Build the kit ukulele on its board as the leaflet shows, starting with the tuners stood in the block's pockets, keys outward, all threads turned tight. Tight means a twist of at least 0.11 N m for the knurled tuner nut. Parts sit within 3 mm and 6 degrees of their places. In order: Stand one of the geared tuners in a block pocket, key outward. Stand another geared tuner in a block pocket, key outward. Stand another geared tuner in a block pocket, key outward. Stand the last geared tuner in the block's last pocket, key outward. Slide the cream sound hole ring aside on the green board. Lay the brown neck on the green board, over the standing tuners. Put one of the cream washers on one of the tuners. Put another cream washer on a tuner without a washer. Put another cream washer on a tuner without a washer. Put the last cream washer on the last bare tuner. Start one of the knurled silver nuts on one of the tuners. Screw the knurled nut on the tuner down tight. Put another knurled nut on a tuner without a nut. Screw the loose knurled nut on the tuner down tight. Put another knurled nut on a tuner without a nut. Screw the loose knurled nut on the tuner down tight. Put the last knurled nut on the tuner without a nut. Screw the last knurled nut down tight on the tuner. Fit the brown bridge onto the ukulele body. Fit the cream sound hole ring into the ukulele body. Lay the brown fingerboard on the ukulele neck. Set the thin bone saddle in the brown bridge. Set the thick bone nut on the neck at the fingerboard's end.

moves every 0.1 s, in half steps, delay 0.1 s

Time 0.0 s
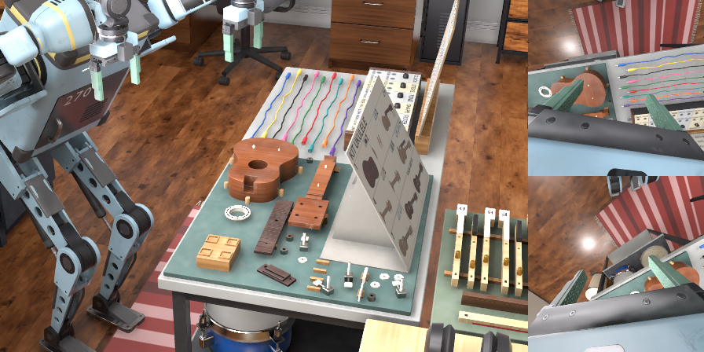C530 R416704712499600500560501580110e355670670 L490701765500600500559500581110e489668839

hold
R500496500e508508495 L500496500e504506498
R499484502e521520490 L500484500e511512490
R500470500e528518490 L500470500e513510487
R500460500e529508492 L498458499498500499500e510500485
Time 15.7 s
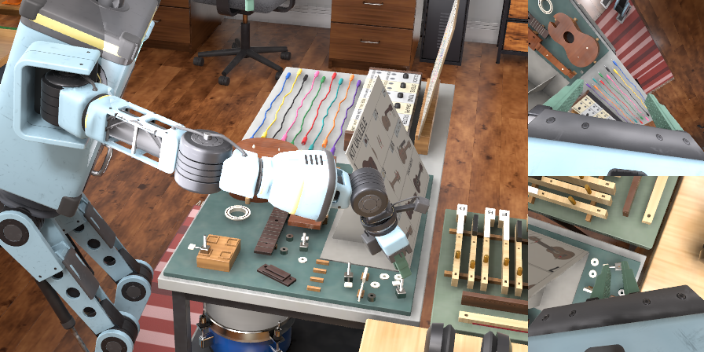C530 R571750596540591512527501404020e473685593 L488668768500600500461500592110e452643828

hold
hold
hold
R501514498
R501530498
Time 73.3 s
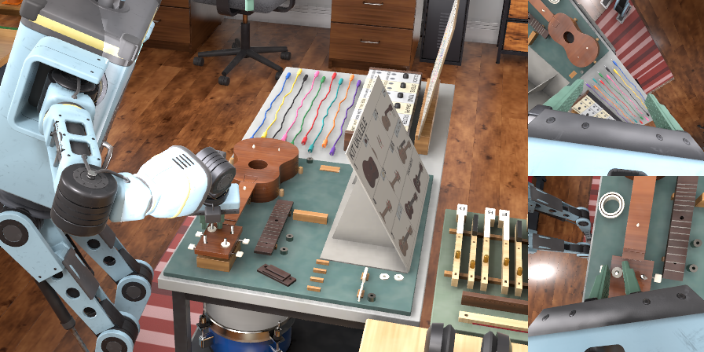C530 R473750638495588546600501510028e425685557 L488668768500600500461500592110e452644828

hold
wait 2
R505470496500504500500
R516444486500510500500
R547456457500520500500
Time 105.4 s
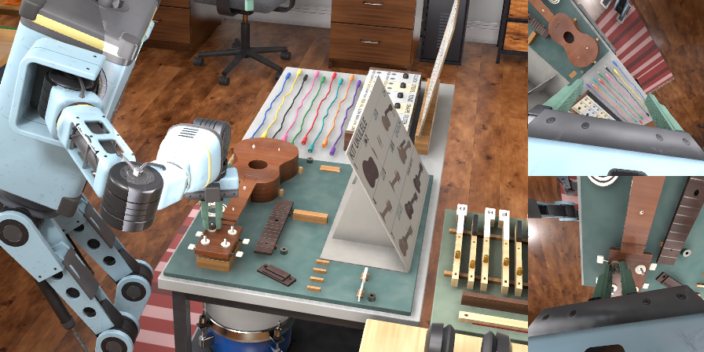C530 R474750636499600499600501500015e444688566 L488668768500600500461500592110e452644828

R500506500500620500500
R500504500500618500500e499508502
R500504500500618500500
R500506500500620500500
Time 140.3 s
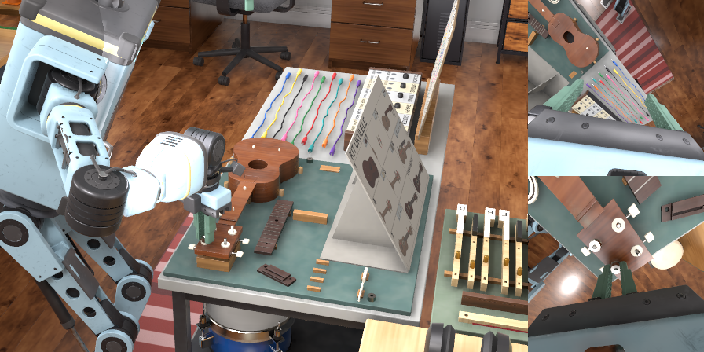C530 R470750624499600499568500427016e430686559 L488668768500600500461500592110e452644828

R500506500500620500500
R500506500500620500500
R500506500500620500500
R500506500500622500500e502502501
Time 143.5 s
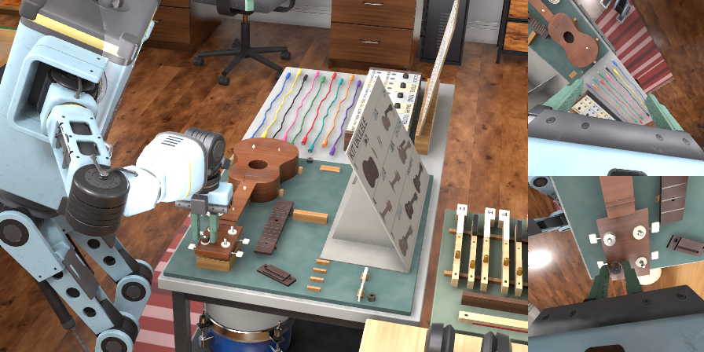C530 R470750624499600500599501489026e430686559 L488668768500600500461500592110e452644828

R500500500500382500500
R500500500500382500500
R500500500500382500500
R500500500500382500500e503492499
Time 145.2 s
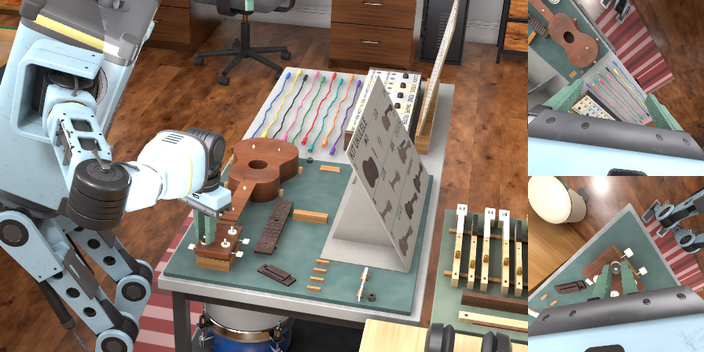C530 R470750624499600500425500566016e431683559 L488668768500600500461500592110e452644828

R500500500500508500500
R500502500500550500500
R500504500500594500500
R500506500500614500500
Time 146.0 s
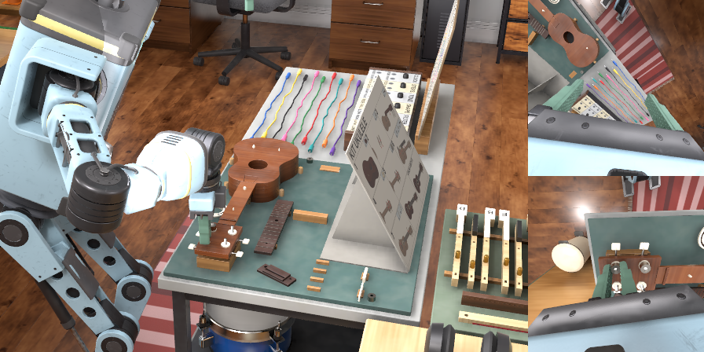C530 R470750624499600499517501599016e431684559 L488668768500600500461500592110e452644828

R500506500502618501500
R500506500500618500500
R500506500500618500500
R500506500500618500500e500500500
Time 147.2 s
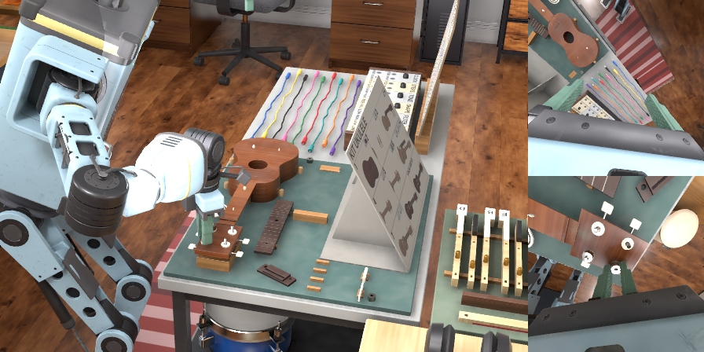C530 R470750624499600499541500409016e430686559 L488668768500600500461500592110e452644828

R500506500500620500500
R500506500500620500500e502502501
R500506500500620500500
R500506500500620500500
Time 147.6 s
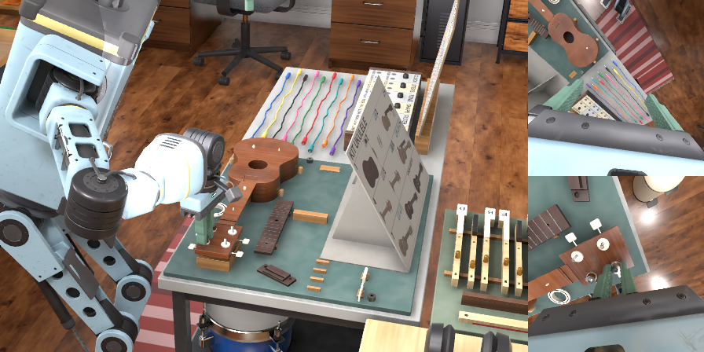C530 R470750624499600499445499416016e430687559 L488668768500600500461500592110e452644828

R500506500500618500500
R500506500500620500500
R500506500500612500500e500500500
R500506500500570500500
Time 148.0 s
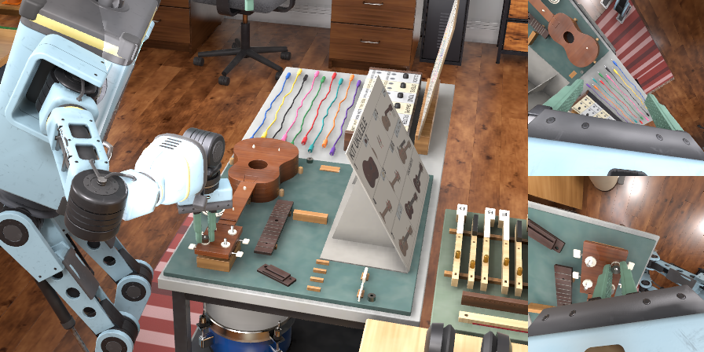C530 R470750624499600499400499491016e429689559 L488668768500600500461500592110e452644828

hold
hold
hold
R500502500500500500510
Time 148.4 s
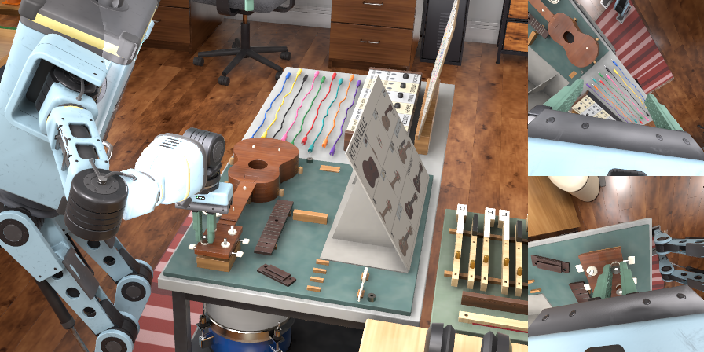C530 R470750624499600499402500521016e429688559 L488668768500600500461500592110e452643828

R500500500500494500500
R500498500500456500500
R500498500500414500500
R500500500500396500500
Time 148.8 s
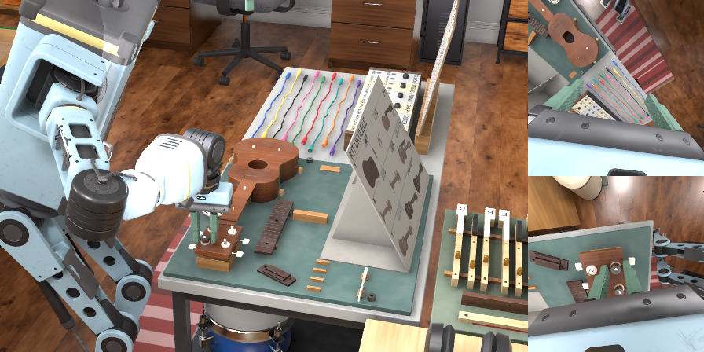C530 R470750624499600499400499508026e429688559 L488668768500600500461500592110e452643828

R500500500500394500500
R500500500500394500500
R500500500500392500500e503492499
R500500500500394500500
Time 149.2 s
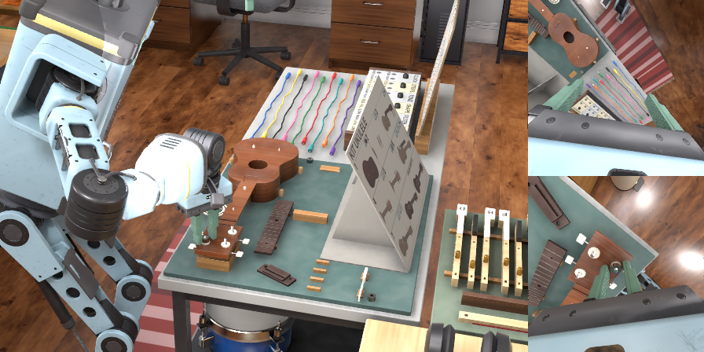C530 R470750624499600499424499435026e429688559 L488668768500600500461500592110e452643828

R500500500500392500500
R500500500500394500500
R500500500500392500500
R500500500500394500500e503492499
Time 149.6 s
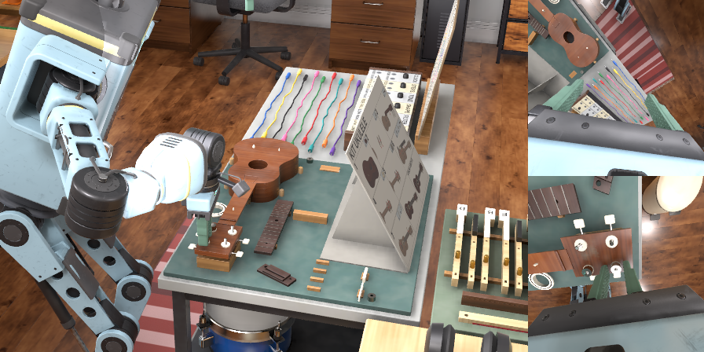C530 R470750624499600499494499400026e430687559 L488668768500600500461500592110e452644828

R500500500500392500500
R500500500500394500500
R500500500500394500500
R500502500500394500500
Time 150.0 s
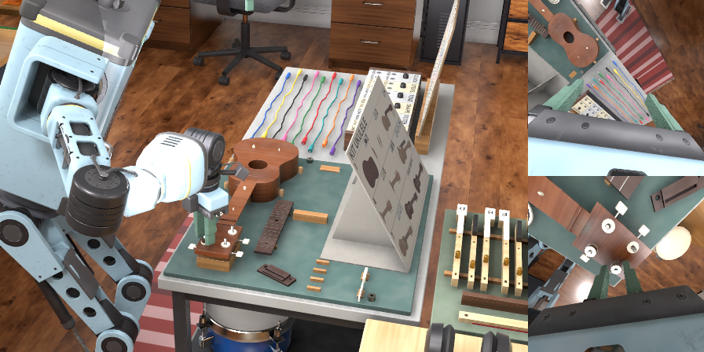C530 R470750624499600499568500427026e430686559 L488668768500600500461500592110e452644828

R500502500500392500500
R500500500500392500500e502494501
R500500500500400500500
R500500500500438500500
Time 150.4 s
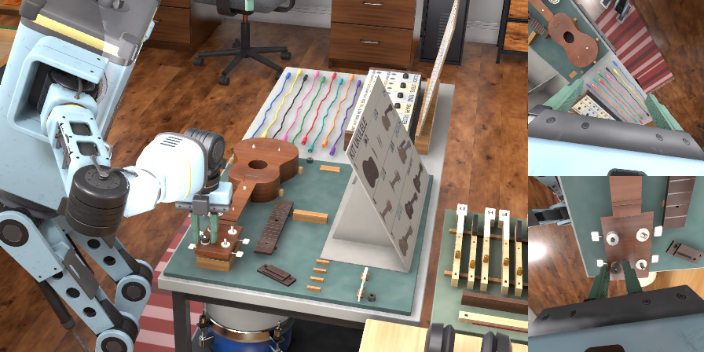C530 R470750624499600499600501498026e430686559 L488668768500600500461500592110e452644828

hold
R500500500500496500500
hold
hold
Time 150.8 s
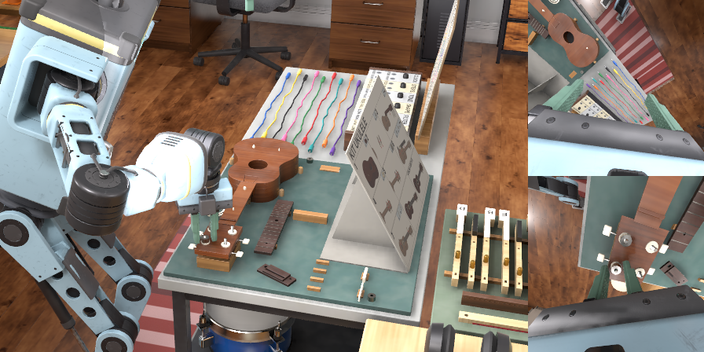C530 R470750624499600499597501525026e430686559 L488668768500600500461500592110e452644828

R500500500500502500474
hold
hold
hold
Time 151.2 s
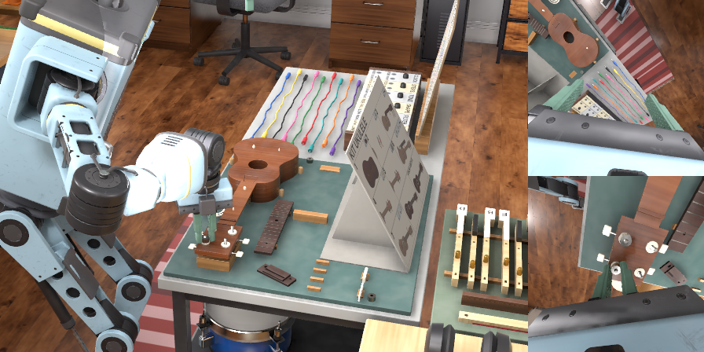C530 R470750624500600499597501525016e430686559 L488668768500600500461500592110e452644828

R500500500500506500500
R500502500500540500500
R500504500500578500500
R500504500502596501500e500498500
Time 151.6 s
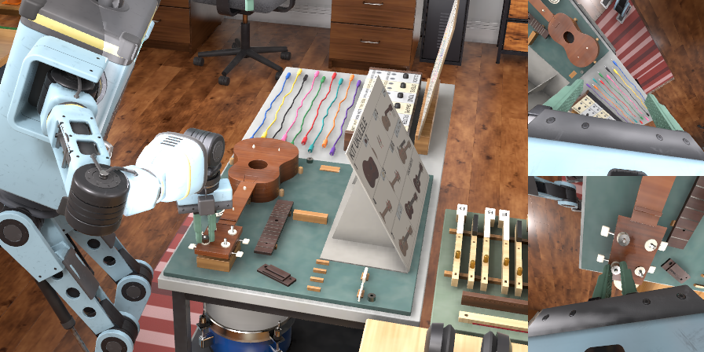C530 R470750624500600499599500513016e430686559 L488668768500600500461500592110e452643828

R500504500502600501500
R500504500500602500500
R500504500500602500500
R500504500500600500500
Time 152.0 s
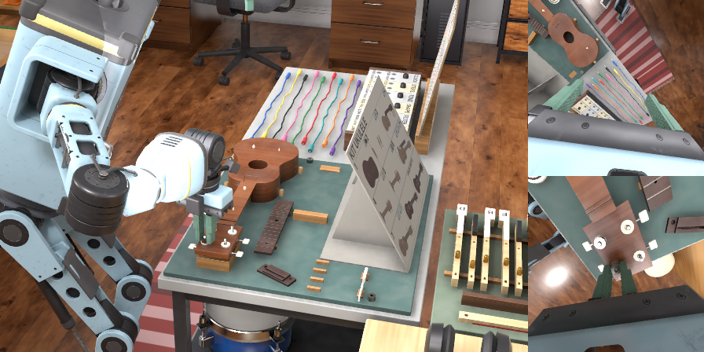C530 R470750624500600499582500443016e430686559 L488668768500600500461500592110e452644828

R500504500500600500500
R500504500502600501500e500500500
R500504500502602501500
R500504500500602500500
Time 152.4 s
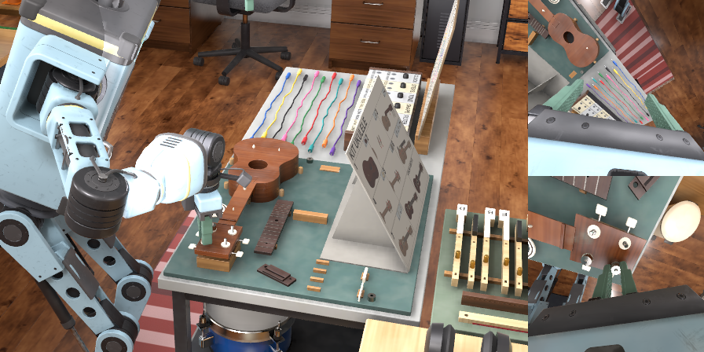C530 R471750624499600500522500402016e430687559 L488668768500600500461500592110e452644828

R500504500500596500500
R499504502500572500500
R499504502500546500500
R499504502500528500500
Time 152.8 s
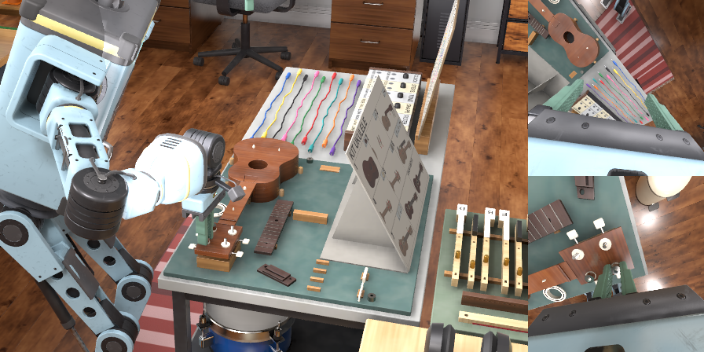C530 R471750624500600499458499409015e430688559 L488668768500600500461500592110e452644828

R499504502502518501500
hold
hold
R500504500500502500511
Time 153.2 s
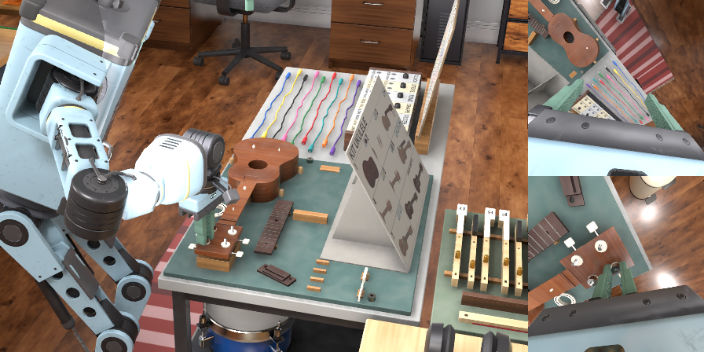C530 R470750624500600500446499416015e429688559 L488668768500600500461500592110e452644828

hold
R502502501500502500500
hold
hold
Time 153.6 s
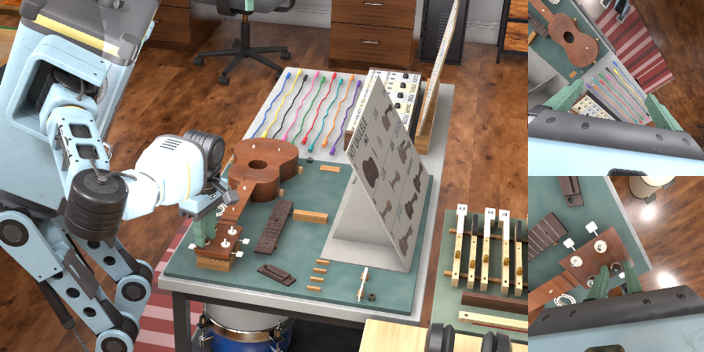C530 R470751624500600499445499416026e430688559 L488668768500600500461500592110e452644828

hold
R508468495500498500500
R523442491499494497500
R560456477499488494500e515480503
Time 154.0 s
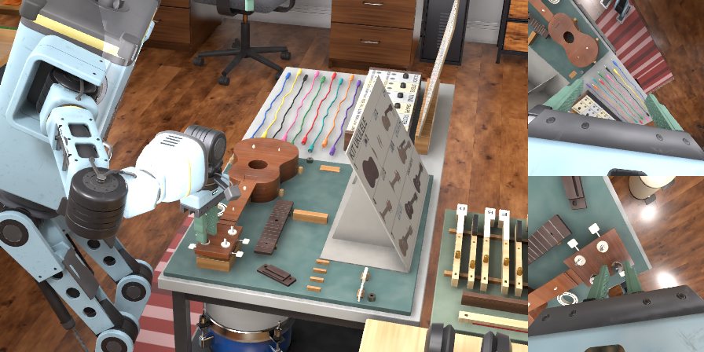C530 R472746623500600499446500416026e430687559 L488668768500600500461500592110e452644828

R595486464499484494500
R614500457499484494500
R615500455500484493500
R612498456498482492500
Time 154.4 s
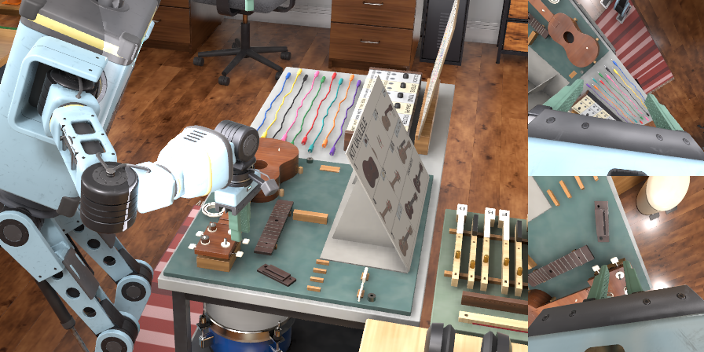C530 R492743616504600499456501410026e435686561 L488668768500600500461500592110e452644828

R612500456497482491500
R616500456497482491500e552502527
R614500457497482491500e554498530
R614500457497484491500
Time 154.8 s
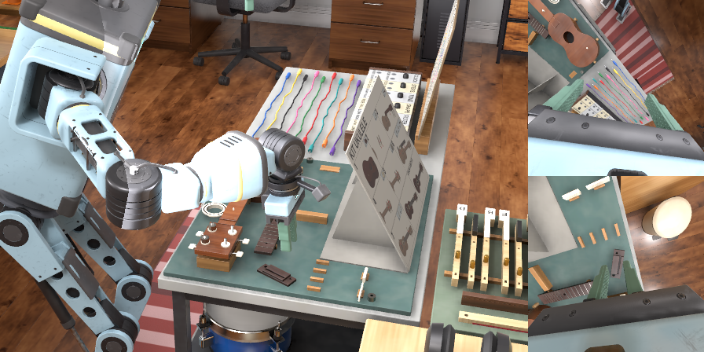C530 R517742607510600499468502405026e445687566 L488668768500600500461500592110e452644828

R615502455495484492500
R615510455495482492500
R611522458495482492500
R592548464495484492500
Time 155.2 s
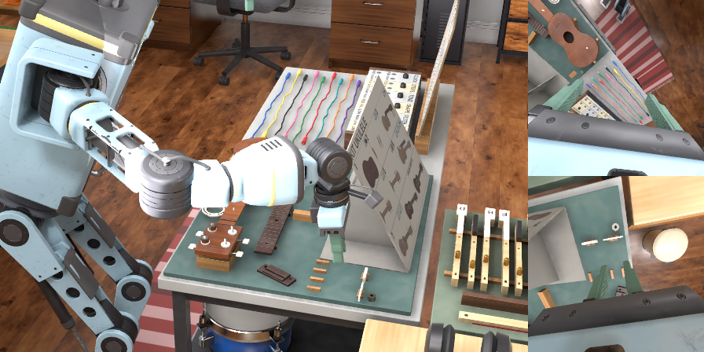C530 R542744598515599499481502402026e458688575 L488668768500600500461500592110e452643828

R572566473495484492500
R545562482495488492500
R524546489
R509526497498496496500
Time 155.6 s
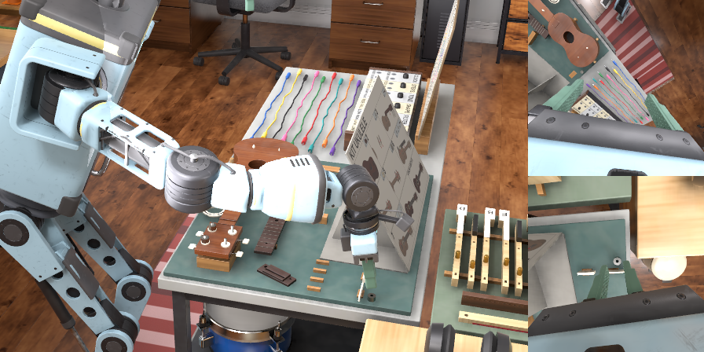C530 R555755593519598499491500400026e468692587 L488668768500600500461500592110e452643828

hold
R500502500
hold
R500504500
R500518500
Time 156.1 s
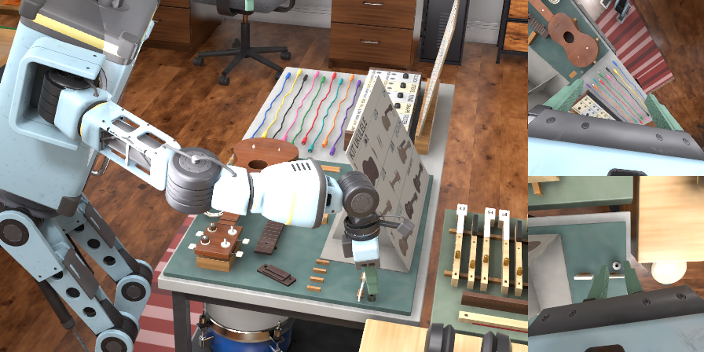C530 R556757593520598498492500400026e468693589 L488668768500600500461500592110e452643828

R500532500
R500532500
R500520500
R500510500
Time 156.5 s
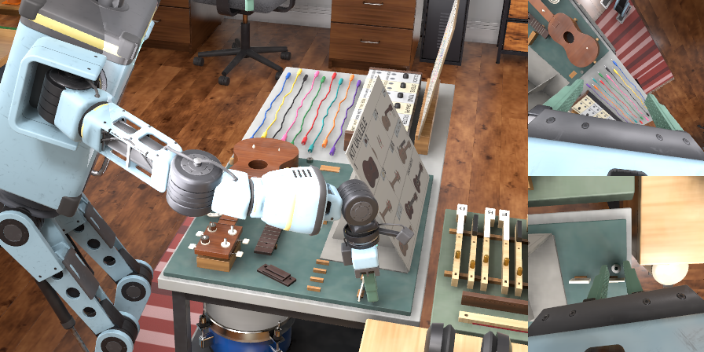C530 R556763593520598498492500400026e469696590 L488668768500600500461500592110e452643828

hold
R500500500
hold
R500500500500502500474
hold
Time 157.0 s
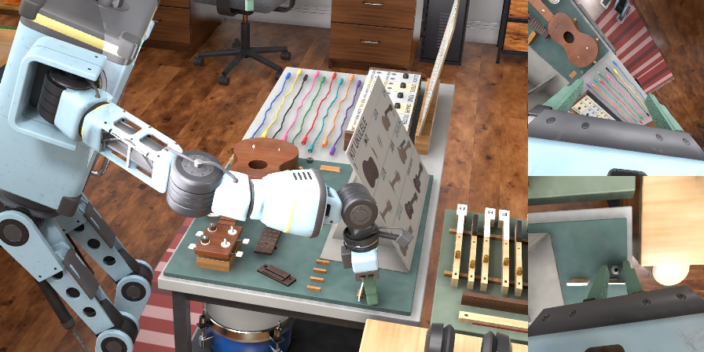C530 R556764593520598498492500400026e469696591 L488668768500600500461500592110e452643828

hold
hold
hold
hold
R484470506
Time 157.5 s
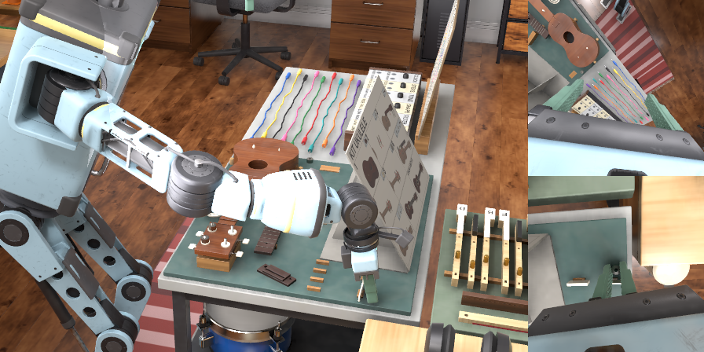C530 R556764593520598498491500400015e469696591 L488668768500600500461500592110e452643828

R465446513
R440452523
R419474533
R407482537
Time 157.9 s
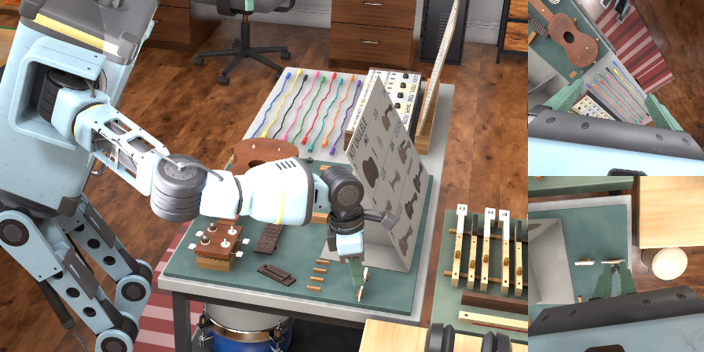C530 R546755596521598497491499400015e462693581 L488668768500600500461500592110e452643828

R400482540
R397482541e441480452
R395482541
R396482542
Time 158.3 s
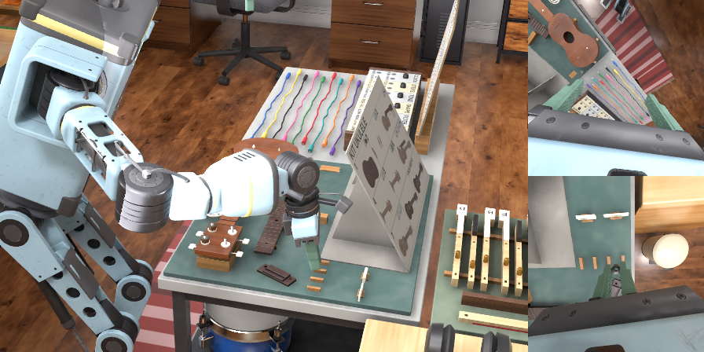C530 R525751604521598497491499400015e448690569 L488668768500600500461500592110e452644828

R396482542
R396482542
R396482542
R400482540
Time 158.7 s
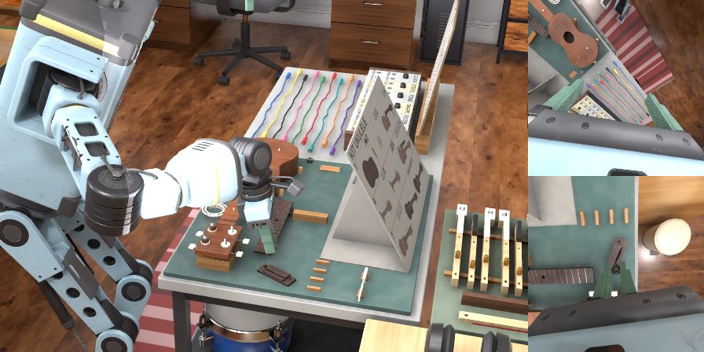C530 R502747613521598497491499400015e436688562 L488668768500600500461500592110e452644828

R403484540
R423488531
R450492522
R474496511
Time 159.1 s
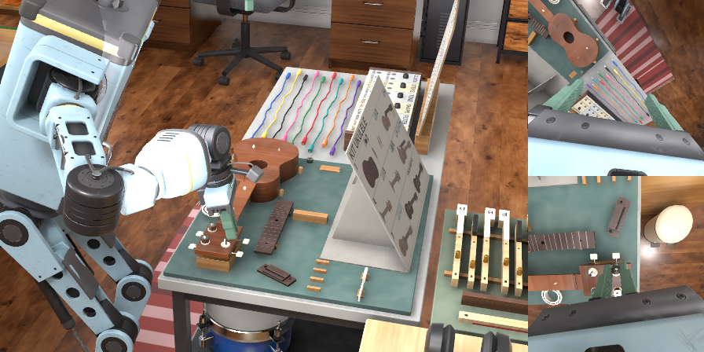C530 R484744620521598497491499400015e429686559 L488668768500600500461500592110e452644828

R491498503
hold
hold
R502508501
R502516501
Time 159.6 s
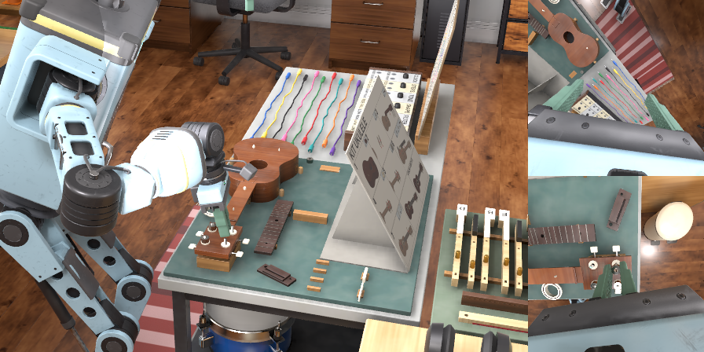C530 R482743621520598497491499400015e428685558 L488668768500600500461500592110e452644828

R500514500
R500508500
R500506500
R500506500
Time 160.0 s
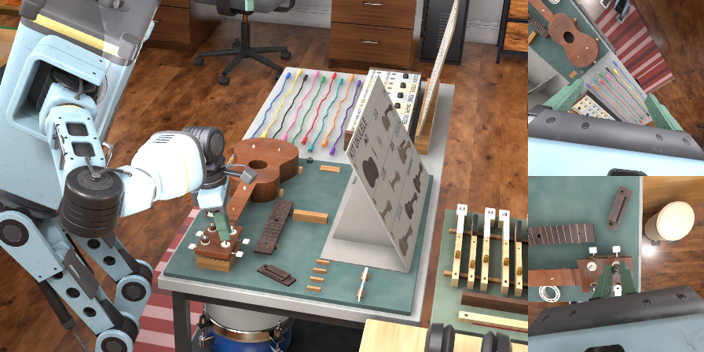C530 R482746621520598498491499400015e428686558 L488668768500600500461500592110e452644828

R500504500
hold
hold
R500504500
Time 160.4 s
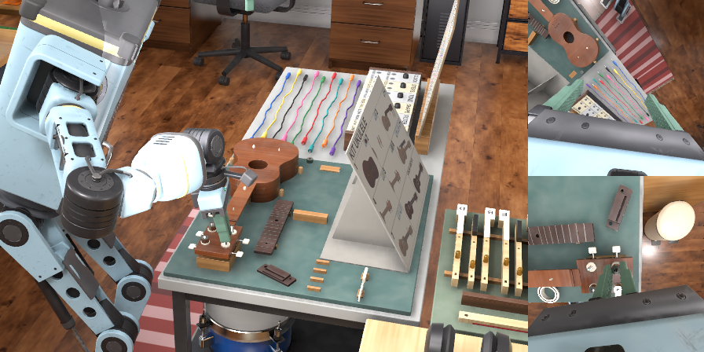C530 R482747621520598498491499400015e428687558 L488668768500600500461500592110e452644828

R500510500
R500512500
R500510500
R500506500
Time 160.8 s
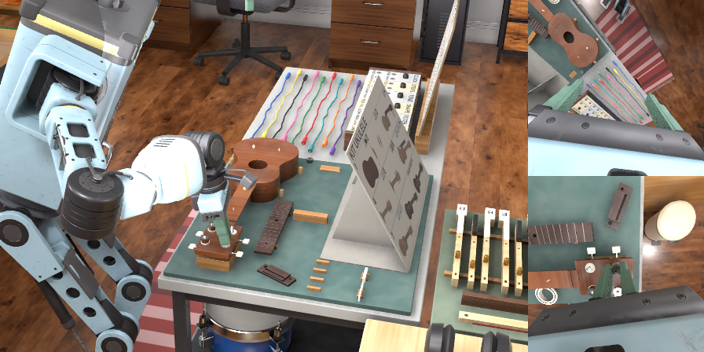C530 R482749621520598498491499400015e428687559 L488668768500600500461500592110e452644828

hold
hold
R500502500502498501511
hold
R500502500500500500500
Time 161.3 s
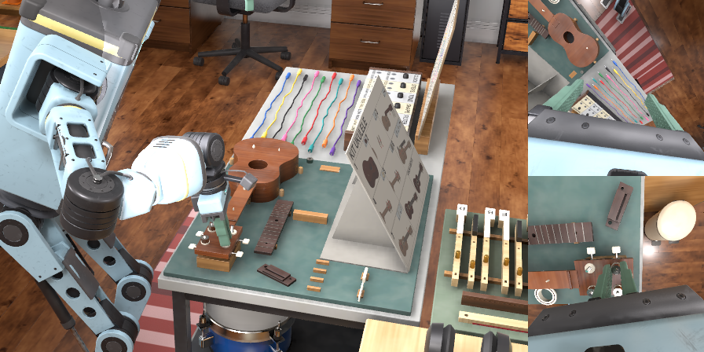C530 R482749621520598498492500400023e428687559 L488668768500600500461500592110e452644828

hold
R499498502499478502500e500490500
R499498502500438504500
R500498500500412507500
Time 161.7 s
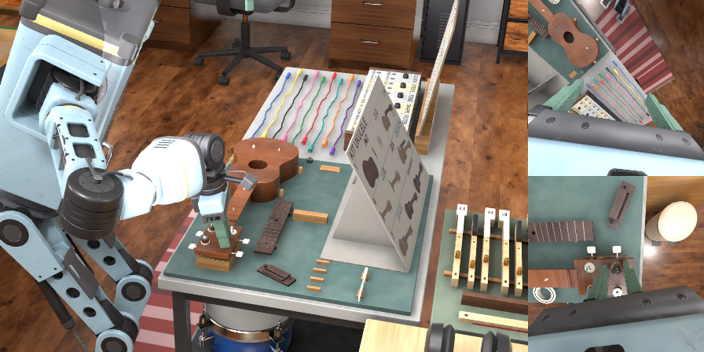C530 R482749621520598499498499400026e428687558 L488668768500600500461500592110e452644828

R500498500497402508500
R500498500496400507500
R499500502494396506500
R497502501494392506500e517496504
